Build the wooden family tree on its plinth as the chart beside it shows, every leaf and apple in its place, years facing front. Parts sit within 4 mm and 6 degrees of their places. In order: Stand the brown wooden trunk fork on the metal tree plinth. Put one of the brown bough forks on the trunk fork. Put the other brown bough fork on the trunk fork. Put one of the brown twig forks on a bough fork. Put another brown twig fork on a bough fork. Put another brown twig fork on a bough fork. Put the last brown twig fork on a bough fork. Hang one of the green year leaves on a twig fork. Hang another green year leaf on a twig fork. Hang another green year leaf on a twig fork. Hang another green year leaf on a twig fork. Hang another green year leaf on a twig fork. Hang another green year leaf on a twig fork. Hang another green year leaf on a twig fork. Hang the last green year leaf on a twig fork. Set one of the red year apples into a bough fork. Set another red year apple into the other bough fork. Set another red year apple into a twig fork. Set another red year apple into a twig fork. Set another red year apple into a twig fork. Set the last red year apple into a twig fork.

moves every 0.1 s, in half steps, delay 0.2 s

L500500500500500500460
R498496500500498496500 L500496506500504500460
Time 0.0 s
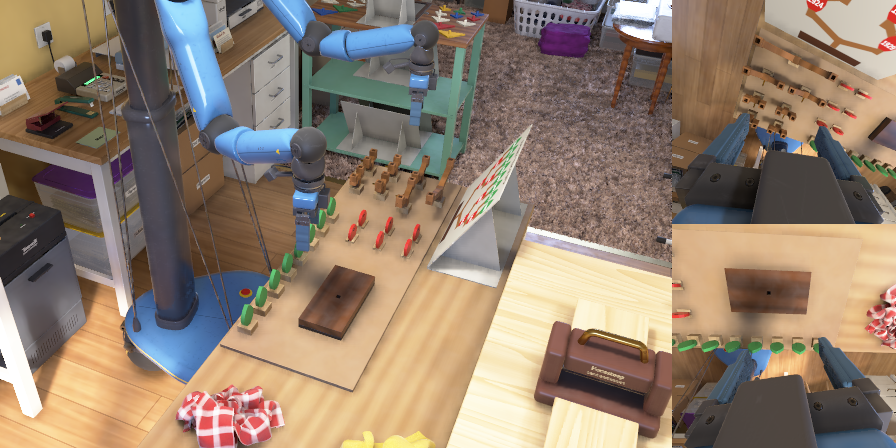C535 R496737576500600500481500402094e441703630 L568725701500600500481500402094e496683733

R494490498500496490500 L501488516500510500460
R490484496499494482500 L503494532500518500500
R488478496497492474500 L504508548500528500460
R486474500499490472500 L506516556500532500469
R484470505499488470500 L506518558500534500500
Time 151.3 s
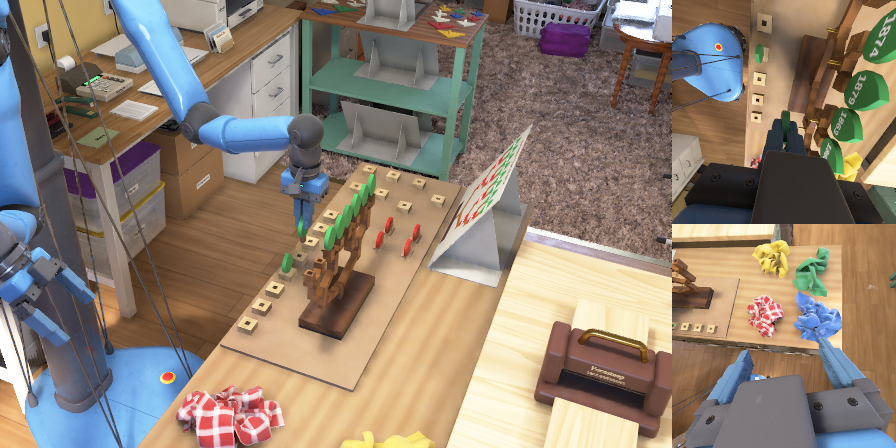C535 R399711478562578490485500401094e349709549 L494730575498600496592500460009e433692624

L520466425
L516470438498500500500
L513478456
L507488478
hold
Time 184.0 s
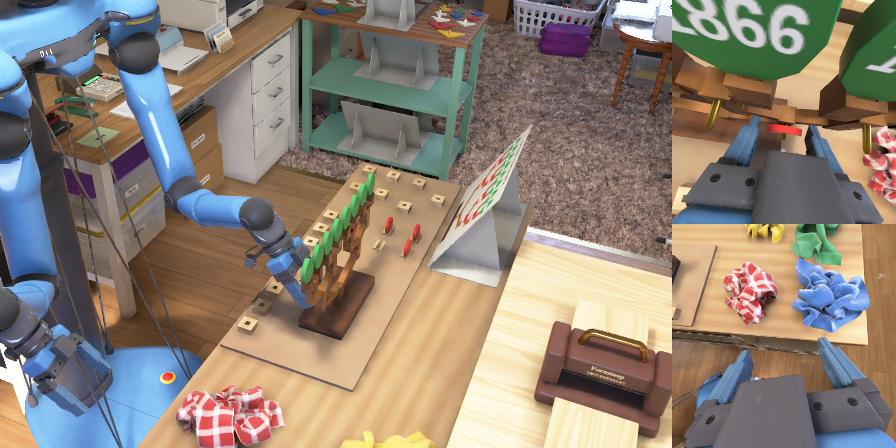C535 R399756478562578490485500401094e349754549 L500766558556580476460501408064e417745628

L472480513
L457474527
L451470544
L466480565
L495498584
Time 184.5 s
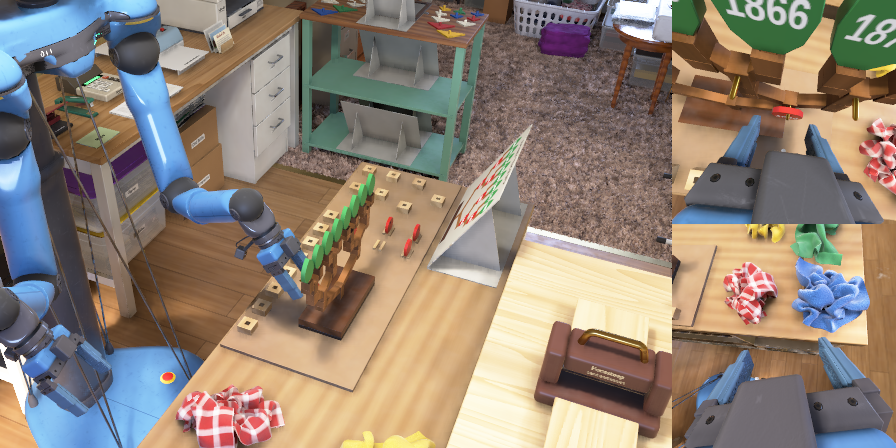C535 R399756478562578491485500401094e349754549 L492761564556579476460501408064e411748632

L521514597
L533522599
L535522597
L535522597
L535522597
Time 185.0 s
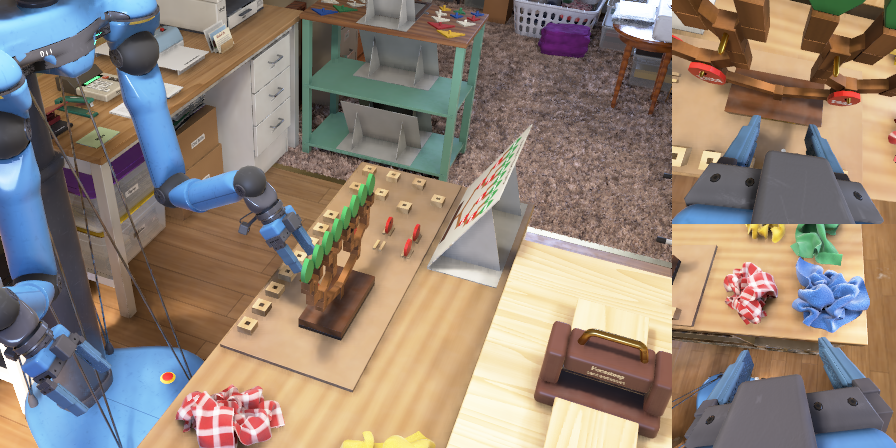C535 R399756478562578491485500401094e349754549 L497765592556580476460501408064e405752646

L537522597
L543522593
L549524590
L557524586500498500500
L568522578
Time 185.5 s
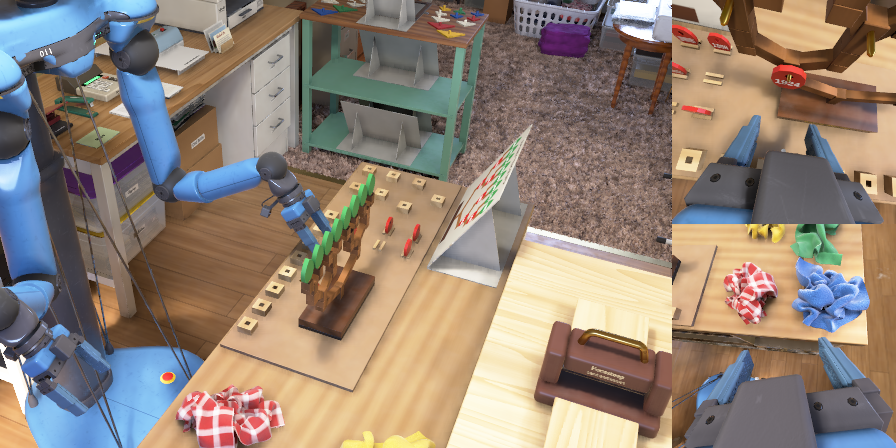C535 R399756478562578490485500401094e349754549 L509771619556580476460500408064e404753652

L576522566
L586520555
L593518541
L599514527
L602512511500500500500
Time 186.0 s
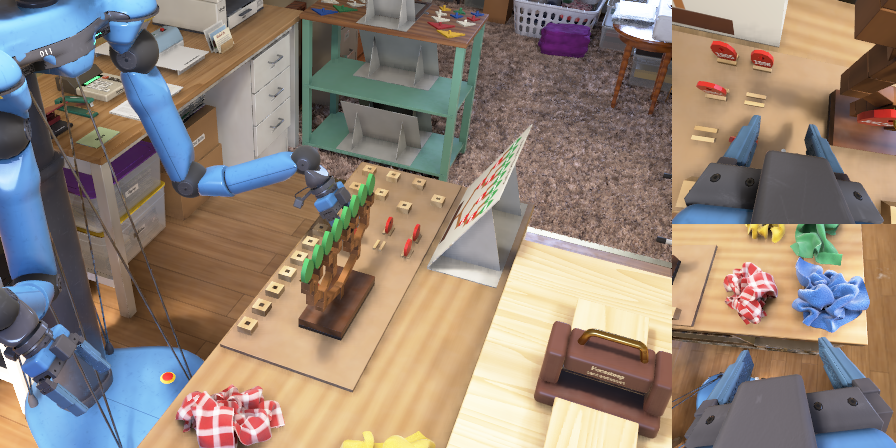C535 R399756478562578490485500401094e349754549 L533777634556580476460500408064e420749654

L600510499
L584506493
L564502490
L540500489
hold
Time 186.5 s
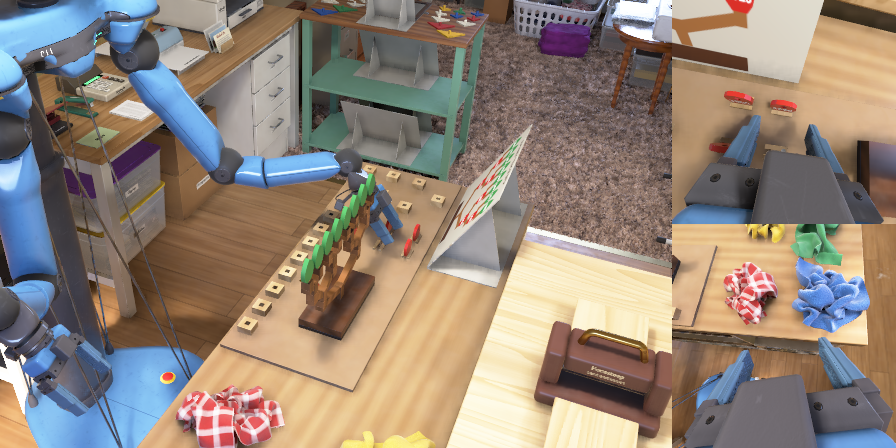C535 R399756478562578490485500401094e349754549 L555780635555580476460500408064e443738654

L502498496
hold
hold
hold
L506516496
L512530492
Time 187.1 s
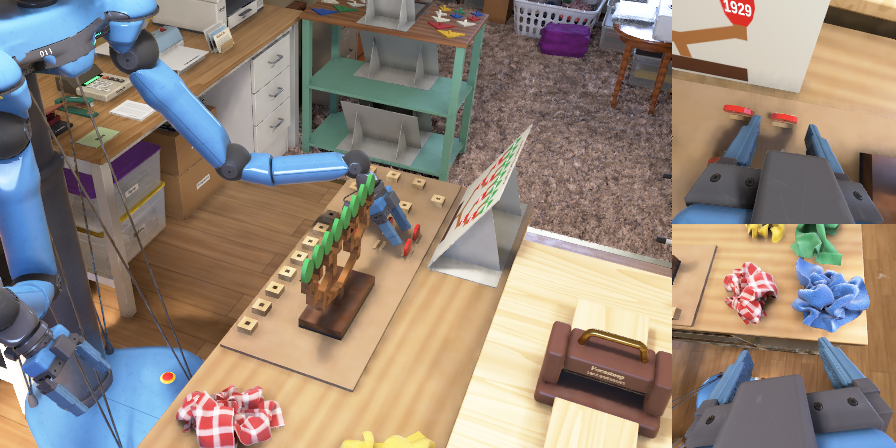C535 R399756478562578490485500401094e349754549 L557780634556580476460500408064e445736653

L516534491500500502500
L516534493
L512530494
L510520496
L504508498
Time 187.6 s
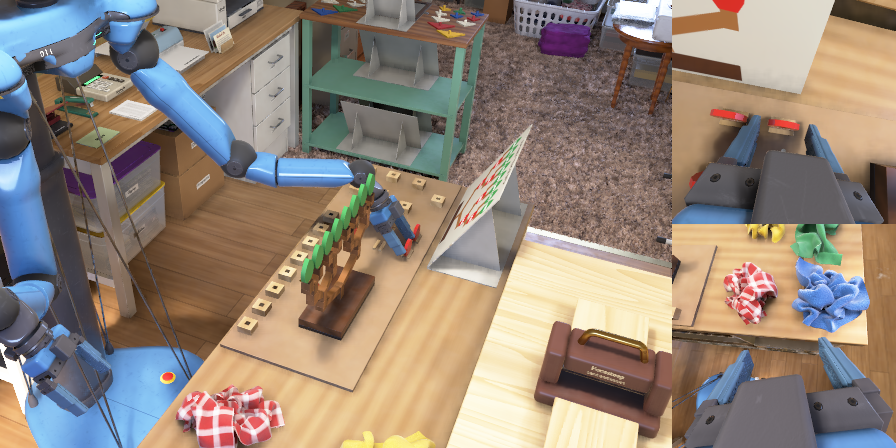C535 R399756478562578490485500401094e349754549 L561788632555580476460500408064e450732652

hold
hold
L500500500500500500460
L500500500500500500460
L500498500500500500460
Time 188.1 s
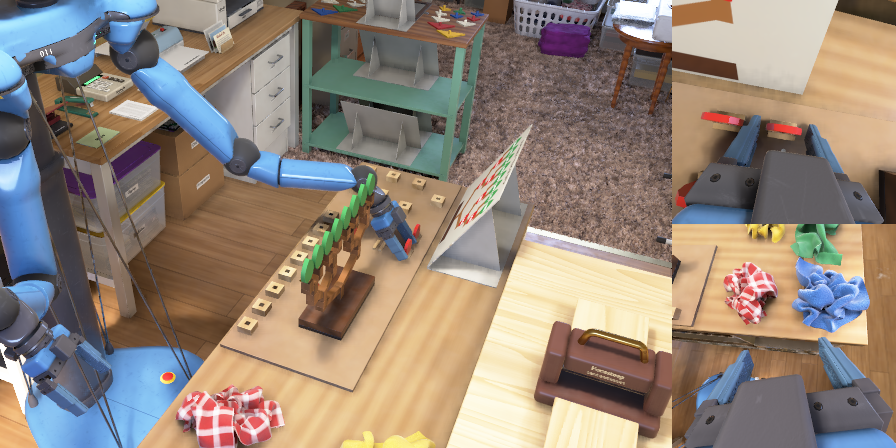C535 R399756478562578490485500401094e349754549 L561790631555580476460500408064e451731652

hold
hold
L500500500500500500460
L500500500500500500490
L500500500500500500490
L500500500500500500490
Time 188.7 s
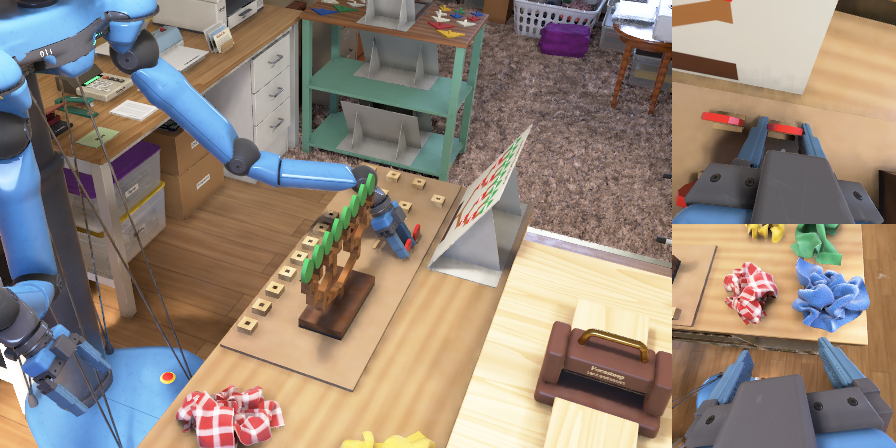C535 R399756478562578490485500401094e349754549 L562790631555580476460500408044e451731652

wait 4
L500484500
L496466502
L472460511
L441458520
L421458527
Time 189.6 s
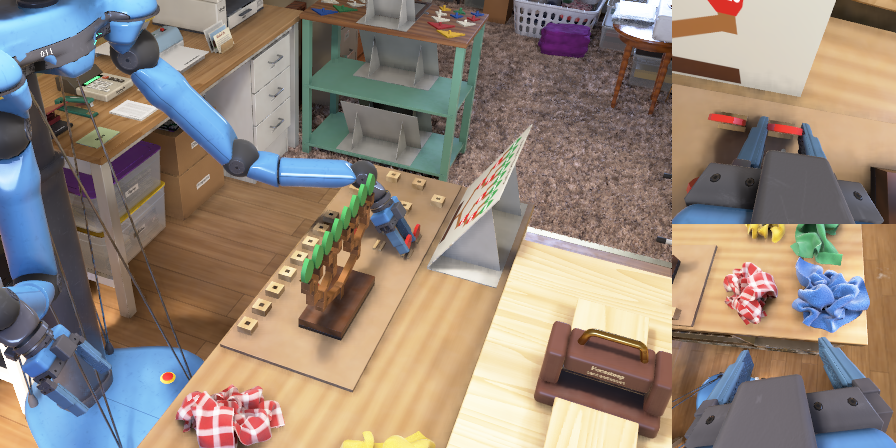C535 R399756478562578491485500401094e349754549 L557783633555580476460500408044e447734652

L411458527
L409456517
L412450503
L419444479
L427442458
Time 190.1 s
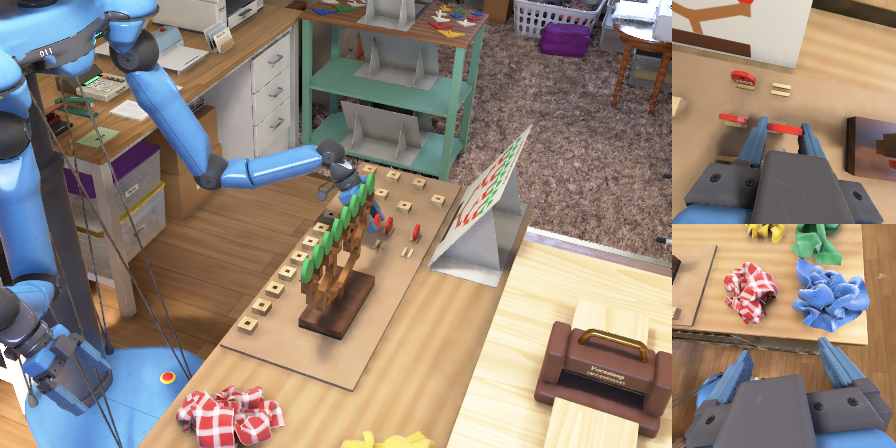C535 R399755478562578490485500401094e349754549 L535771638555580476460500408044e426747655

L440444442
L452448434
L468458443
L479472457
L491486478
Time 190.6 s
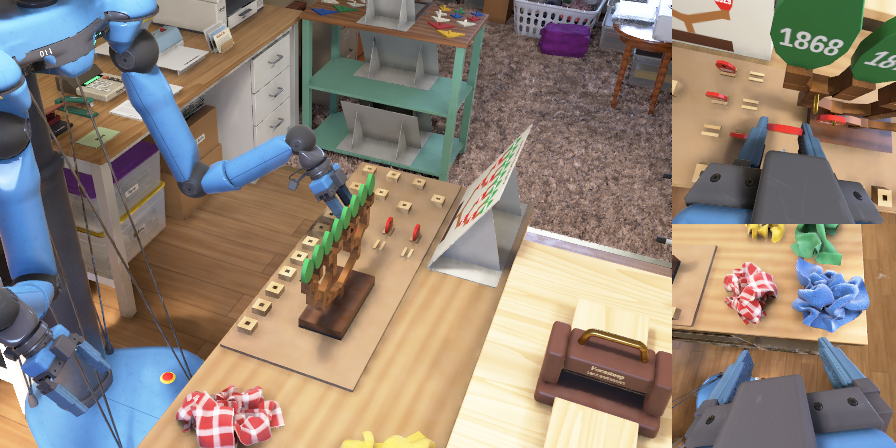C535 R399756478562578490485500401094e349754549 L520757623555580476460500408044e420749651

hold
L500498500
hold
L502498500
L508488496
L514478494502500500500
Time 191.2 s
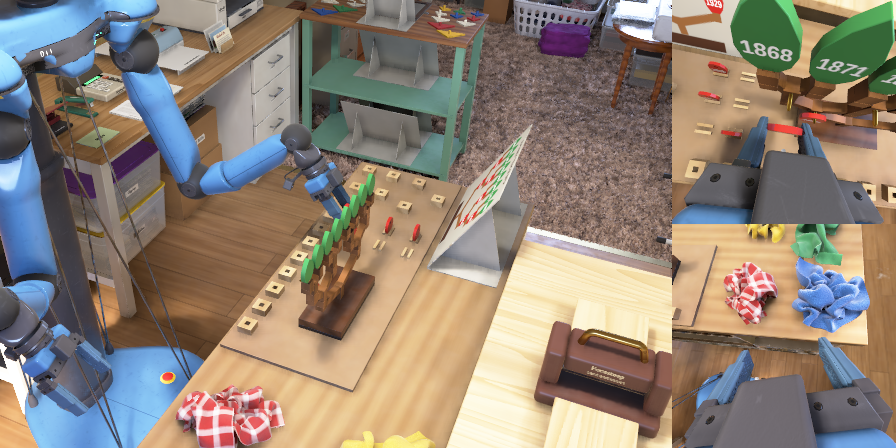C535 R399756478562578490485500401094e349754549 L519755620555580476460500408044e420749650

L516482495
L518492493
L518498493
L516498493
L512500494
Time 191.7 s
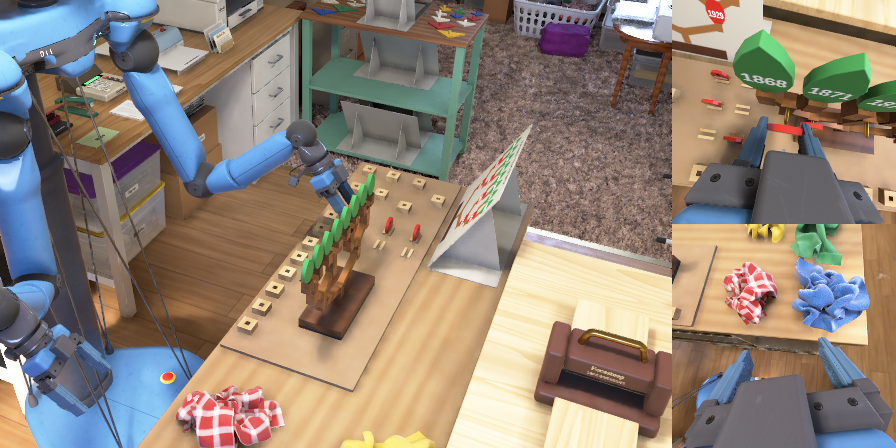C535 R399756478562578490485500401094e349754549 L523751619554581477460500408044e426746648

L510502494
L508500496
hold
hold
hold
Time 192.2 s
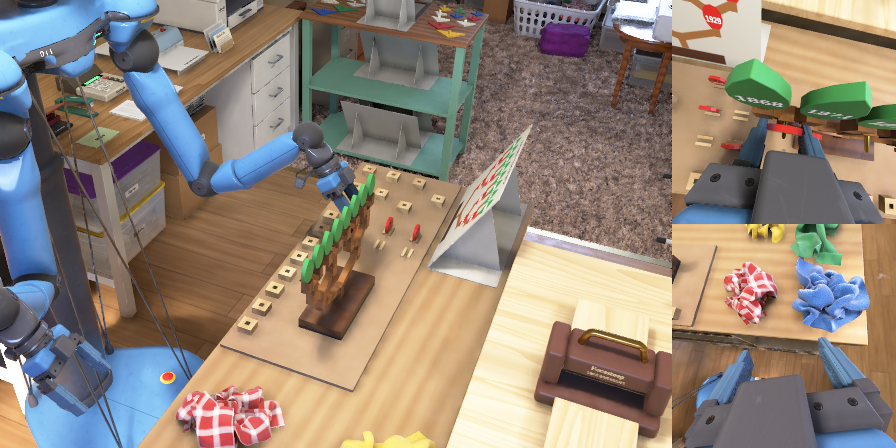C535 R399756478562578490485500401094e349754549 L526752617554581477460500408044e428746647

L498500500500500500520
hold
hold
hold
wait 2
L492494504
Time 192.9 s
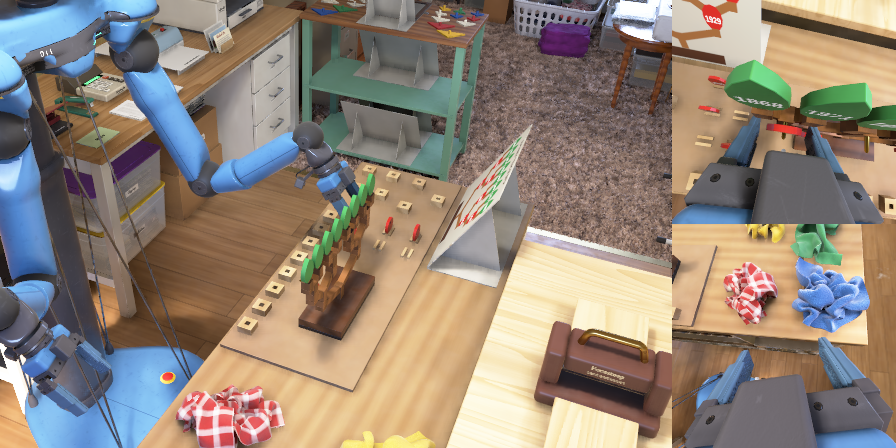C535 R399756478562578490485500401094e349754549 L526752617555581477460500408064e428746648

L476484511
L461478523
L455476537
L472492549
L508524558500500500500
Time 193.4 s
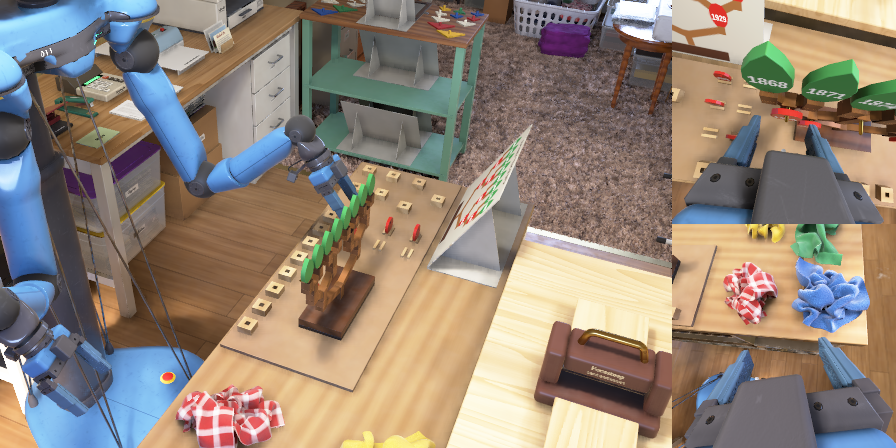C535 R399756478562578491485500401094e349754549 L519747622555580477460500408064e424748650

L536548561
L548556560
L552556558
L552556556
L552556558
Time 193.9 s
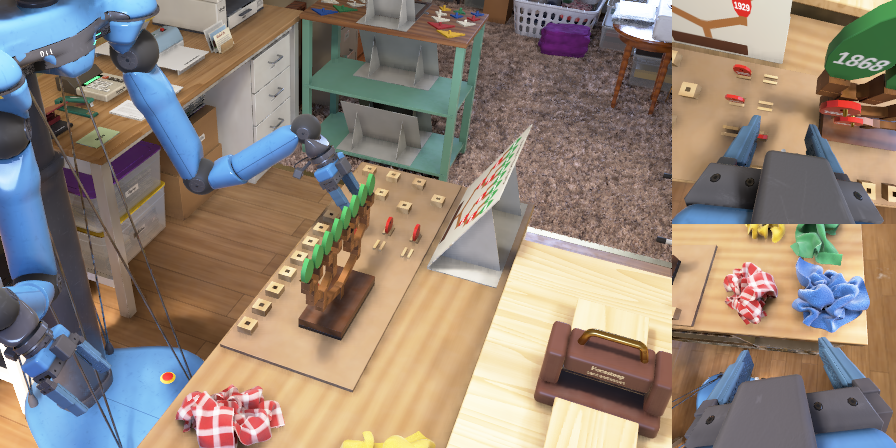C535 R399756478562578490485500401094e349754549 L527759638554580476460500408064e424748655

L552556558
L552554556500500498500
L548552552
L543544543
L531532533
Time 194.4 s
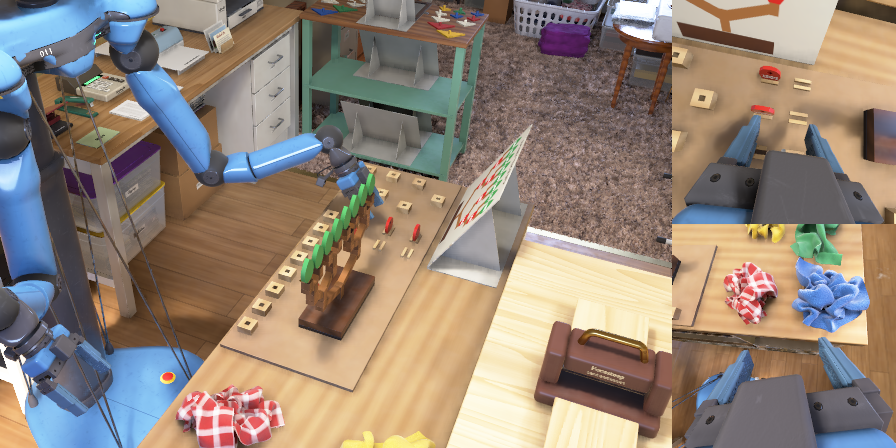C535 R399756478562578490485500401094e349754549 L542775654555580476460500408064e432744661

L517518521
hold
L500500502
hold
hold
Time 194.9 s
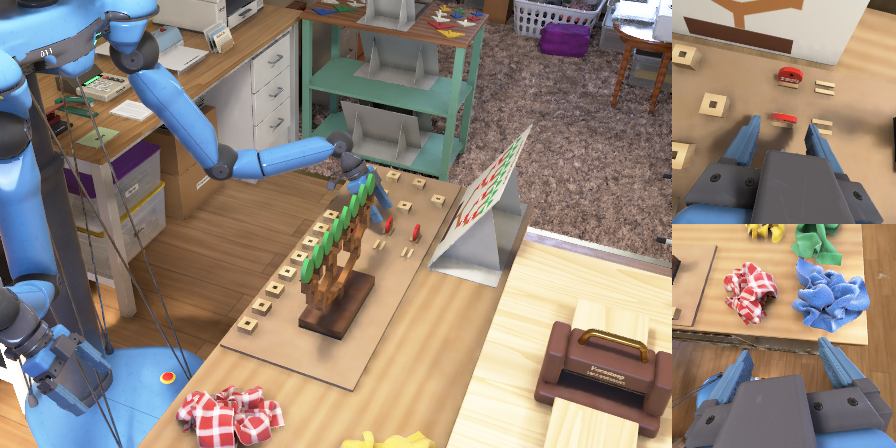C535 R399756478562578490485500401094e349754549 L546780659555580476460500408064e435742663

L508514496
L514530492
L516536493
L518534493498498500500
L514528494
L508520496
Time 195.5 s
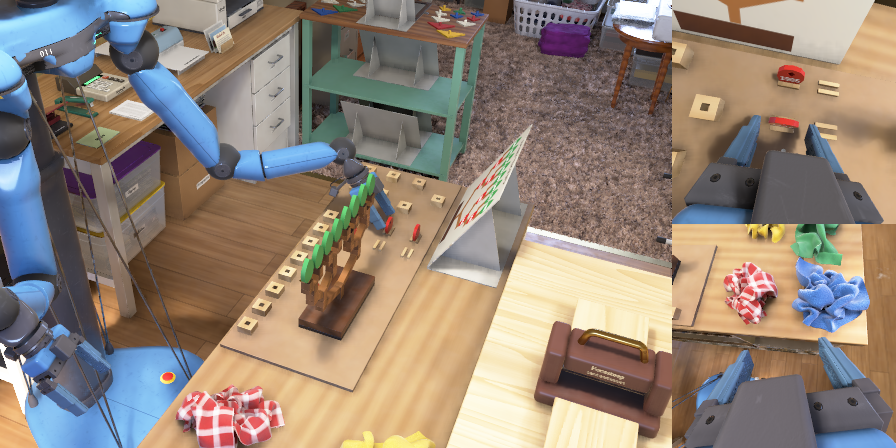C535 R399756478562578490485500401094e349754549 L549786657555580476460500408064e438740662

L504510498
hold
hold
L498498500500500500460
L498498500500500500460
L500500500500500500460
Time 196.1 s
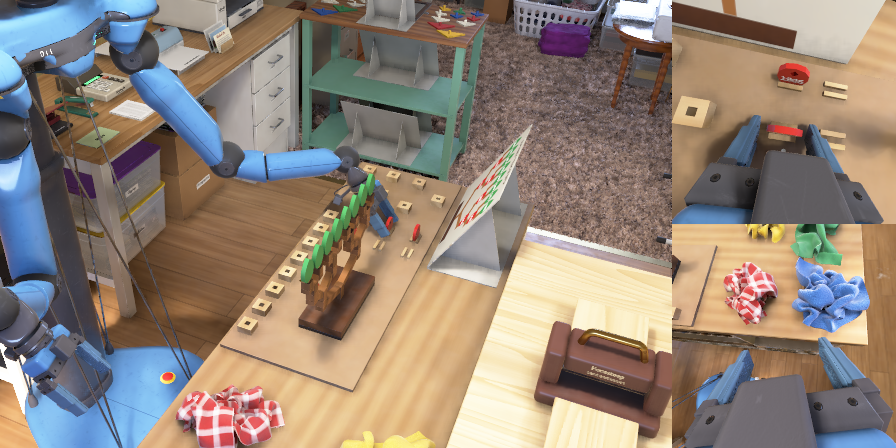C535 R399756478562578490485500401094e349754549 L551790657555580476461500408064e439740662

L500500500500500500460
L500500500500500500460
L500500500500500500490
L500500500500500500490
L500500500500500500490
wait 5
L500482500
L496466496
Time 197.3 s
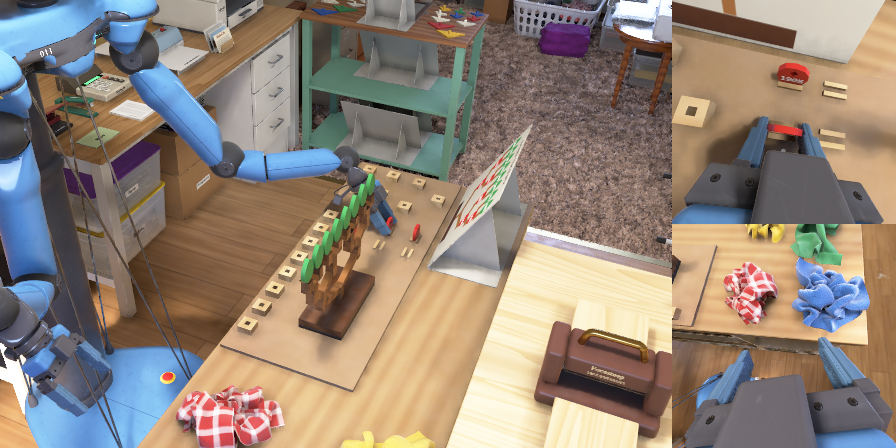C535 R399756478562578490485500401094e349754549 L551790657555580476461500408044e439740662

L479456481
L459450467
L446448452
L438448444
L436448440500502500500
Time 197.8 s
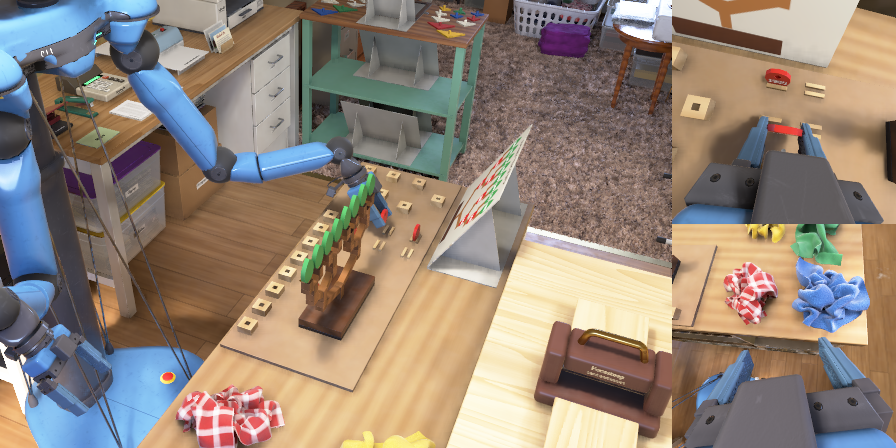C535 R399756478562578490485500401094e349754549 L543778650555580476461500408044e432744659

L436450438
L438454432
L442458426
L447462420
L451466416
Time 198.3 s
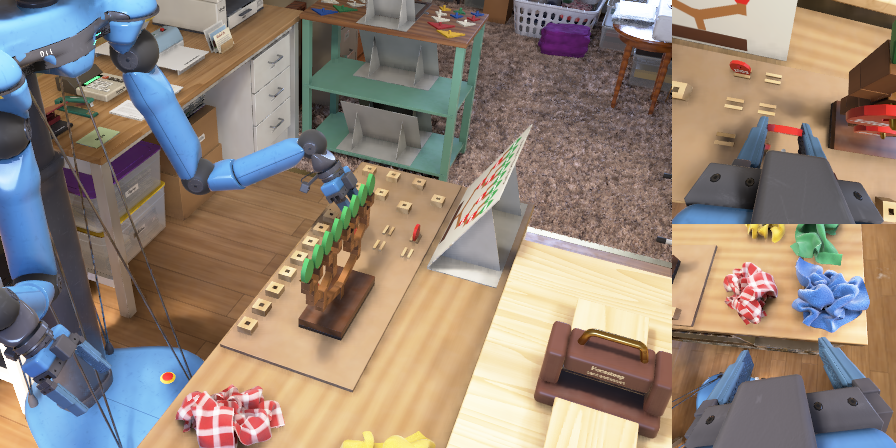C535 R399756478562578490485500401094e349754549 L526764632556580476460500408044e420749654

L453472412
L457476411
L463480411
L467484417
L474488433
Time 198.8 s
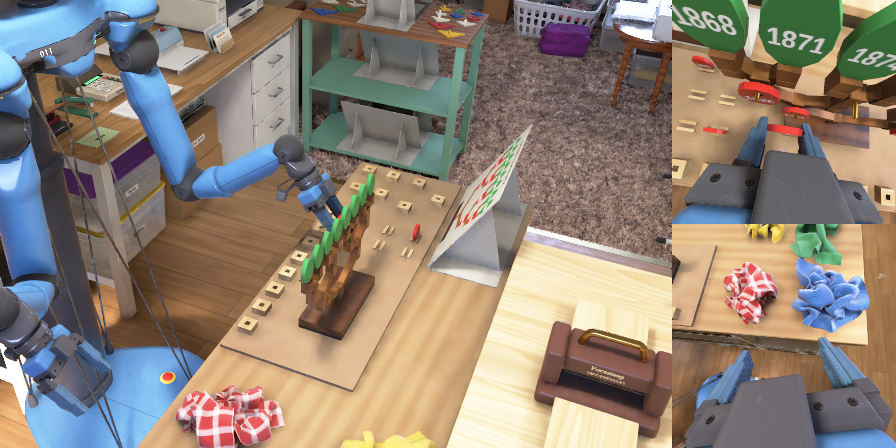C535 R399756478562578490485500401094e349754549 L513757608555580476460500408044e416750647

L482490451
L491496474
hold
hold
hold
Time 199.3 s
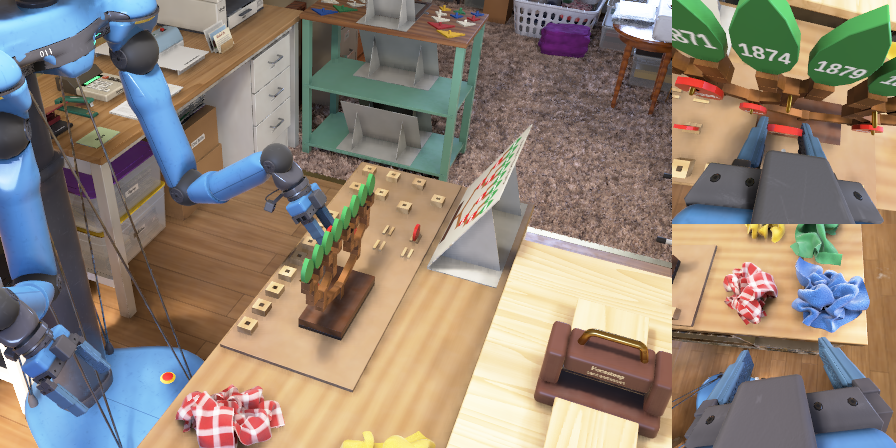C535 R399756478562578490485500401094e349754549 L509755596555580476460500408044e416749643

hold
hold
L506488498
L512476496
L516480495
L518490493
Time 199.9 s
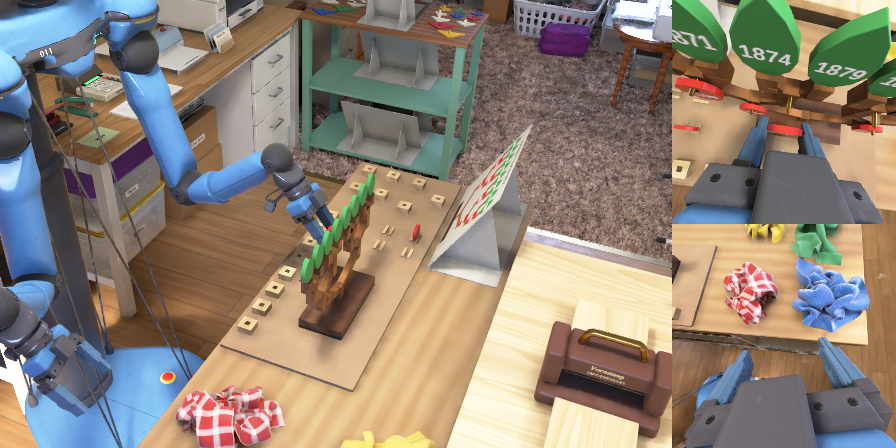C535 R399756478562578490485500401094e349754549 L510752596555580476460500408044e418748642

L518496493
L516498495
L514500494
L512500494
L508502496
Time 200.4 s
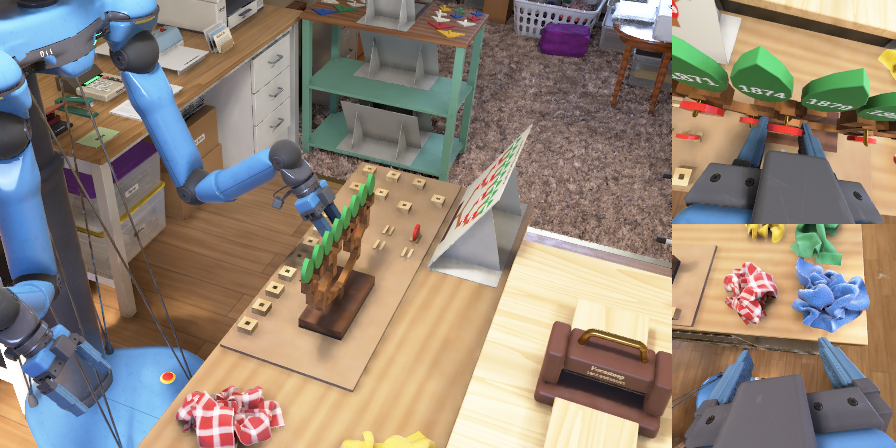C535 R399756478562578490485500401094e349754549 L515751594555580476460500408044e423747640

hold
hold
hold
L498500502500500500520
hold
hold
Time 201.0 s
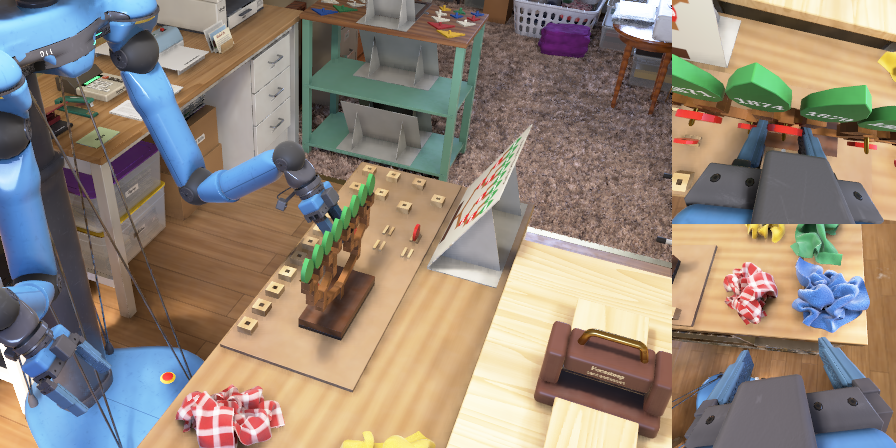C535 R399756478562578490485500401094e349754549 L516752594555580476460500408044e423746640

hold
hold
L500498500
hold
hold
L490494504
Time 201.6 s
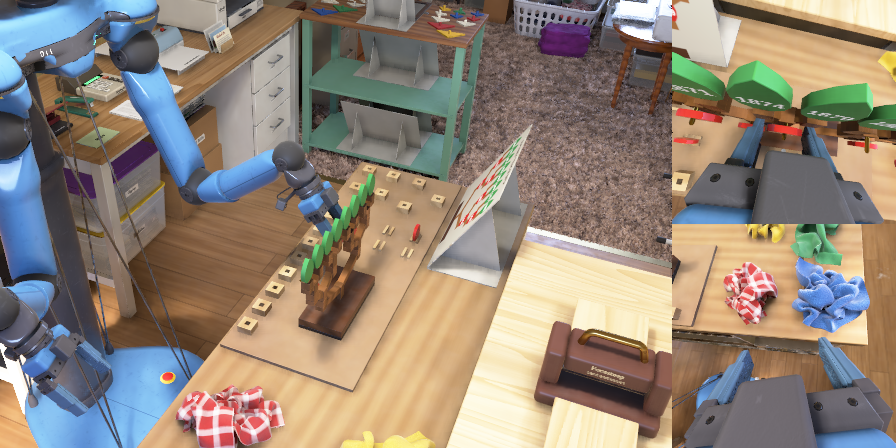C535 R399756478562578490485500401094e349754549 L516751594555580476460500408064e423746640

L474484511
L461482527
L455488545
L462506565
L480530577
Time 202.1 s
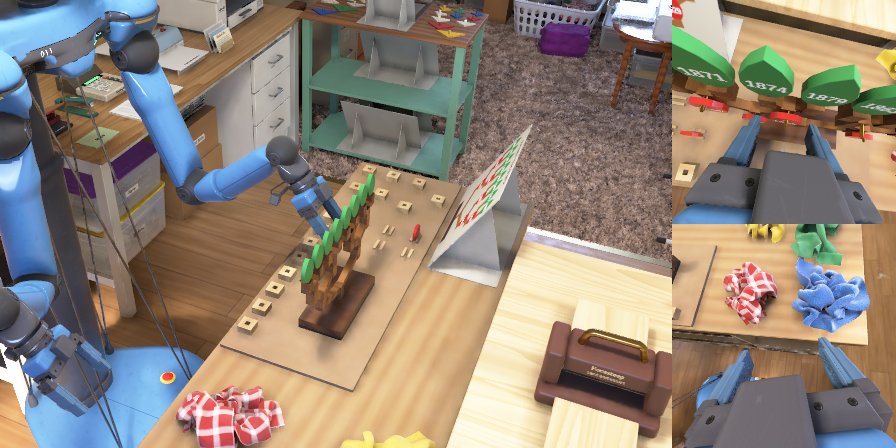C535 R399756478562578491485500401094e349754549 L509749598555580476460500408064e418749643

L495548584
L503552586
L511552584
L519552581
L526552577
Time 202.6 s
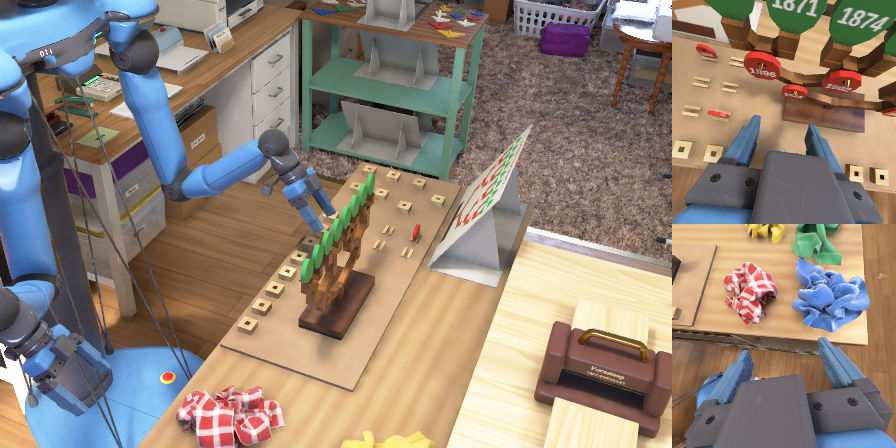C535 R399756478562578491485500401094e349754549 L507760623555580475460500408064e407753653

L532552575
L538552573
L540550569
L536542557
L529530541
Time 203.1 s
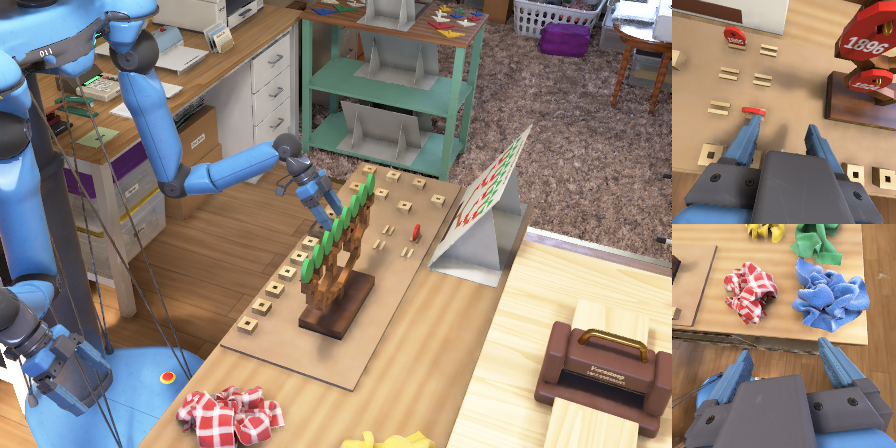C535 R399756478562578491485500401094e349754549 L515774641555580475460499408064e408752657

L517518527
hold
hold
hold
L500500500
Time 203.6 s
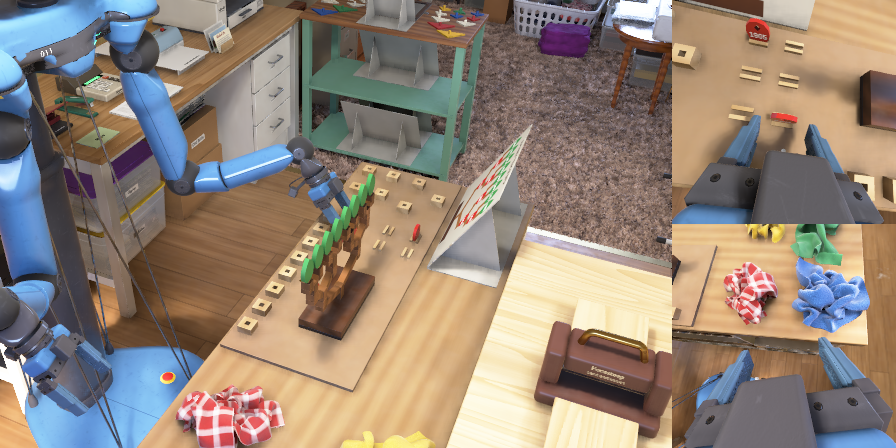C535 R399756478562578490485500401094e349754549 L520780650555580476460500408064e410752658

L504508498
L512520494
L516530493
L516536493
L514534494
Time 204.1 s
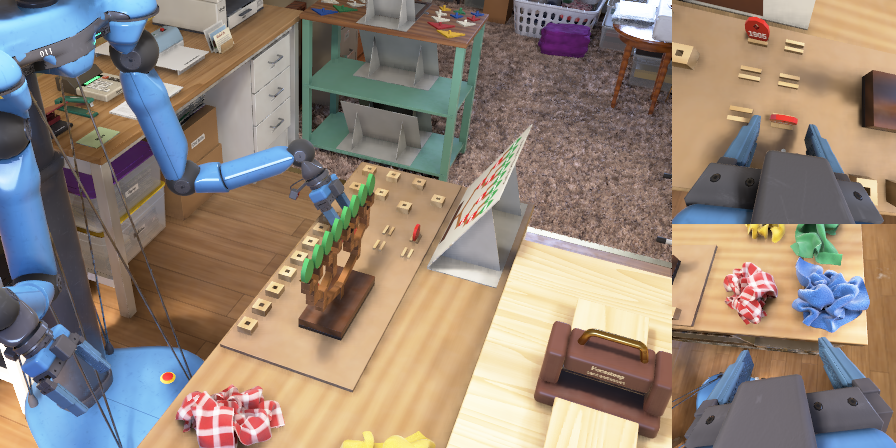C535 R399756478562578490485500401094e349754549 L522783649555580476460500408064e412752658

L512524496
L508514496
L502506498
hold
L498498500502500500460
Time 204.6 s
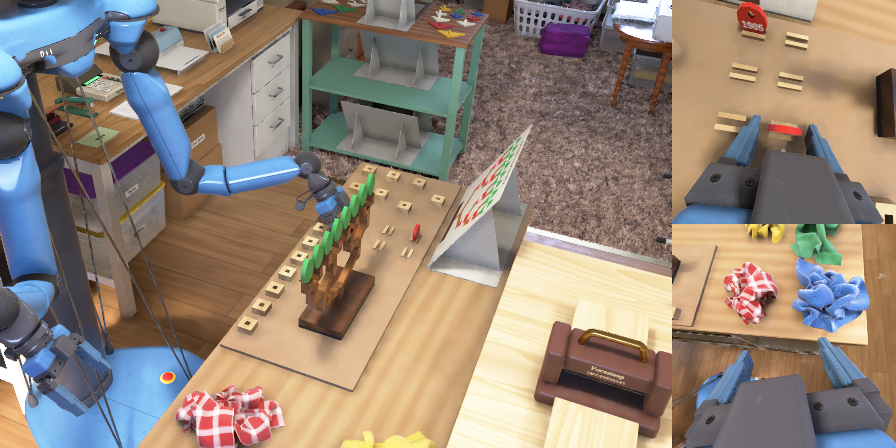C535 R399756478562578490485500401094e349754549 L525790647555580476460500408064e413751658

L500498500502500500460
L500500500500500500460
hold
hold
hold
hold
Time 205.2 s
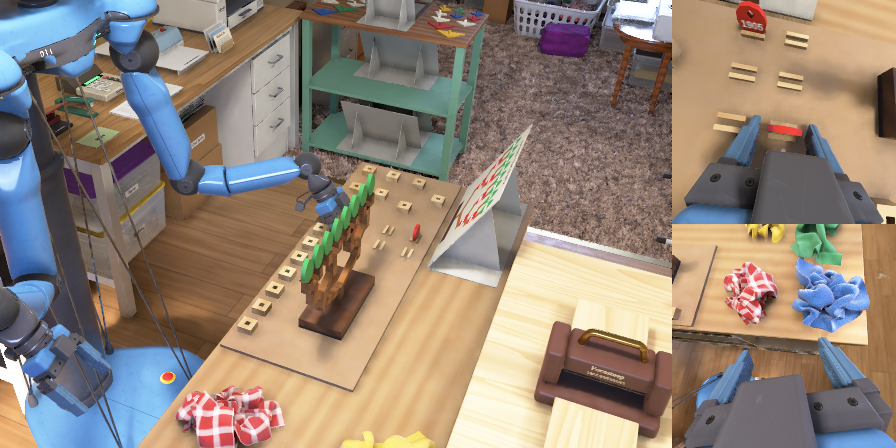C535 R399756478562578490485500401094e349754549 L525790647555580476460501408064e413751658

L500500500500500500460
L500500500500500500490
L500498500500500500490
L500498500500500500490
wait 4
L500482500
L498466494
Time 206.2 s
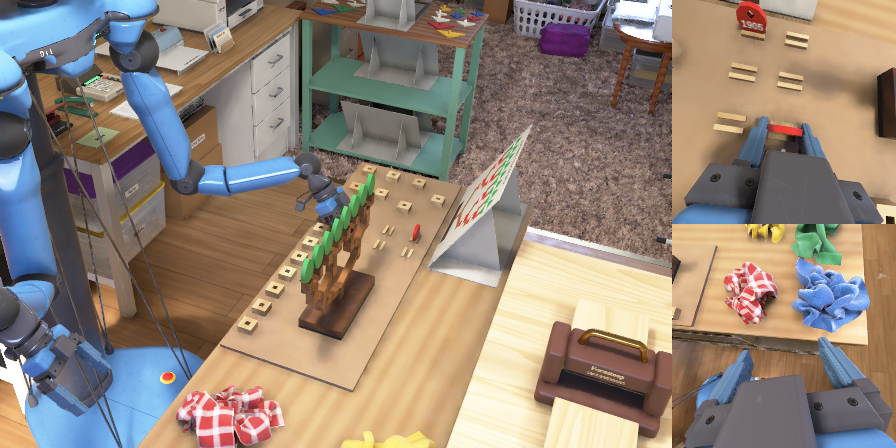C535 R399756478562578490485500401094e349754549 L525790647555580476460501408044e413751658

L489462468
L478462439
L471462421
L469462411
L467464407
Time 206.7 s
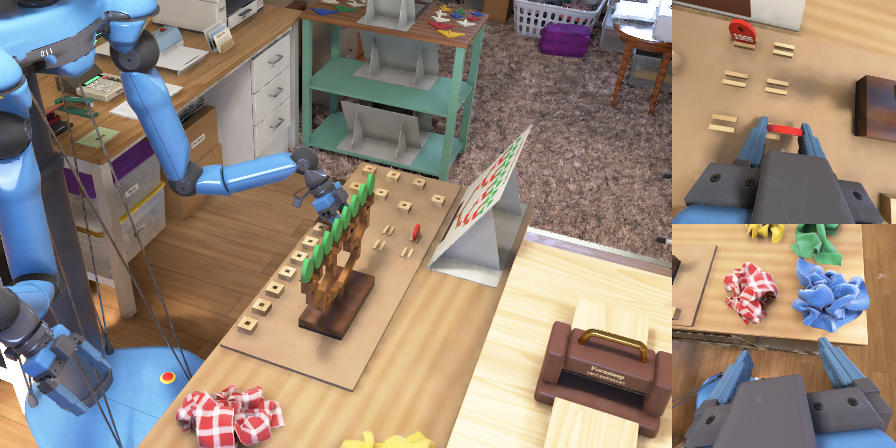C535 R399756478562578490485500401094e349754549 L522781638555580477460501408044e411752655

L467464407
L467464407498500500500
L467464407
L467462407
L469462407
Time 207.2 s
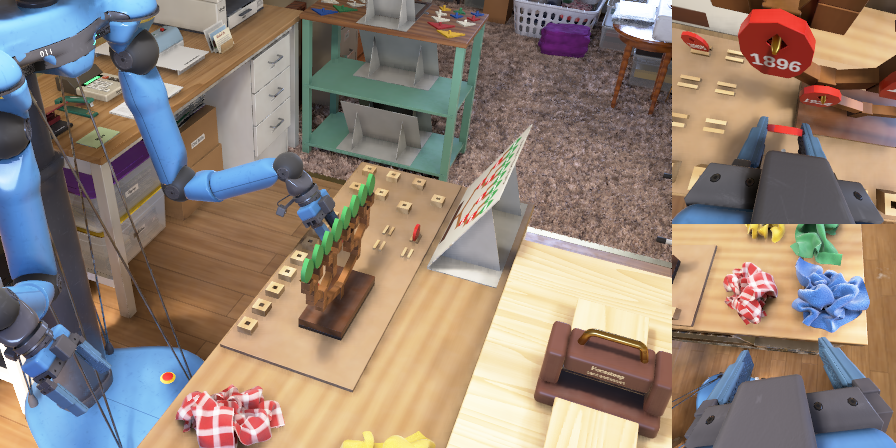C535 R399756478562578490485500401094e349754549 L512771612556580477461501408044e409752650

L467464407
L467464409
L469464411
L471466415
L476472433
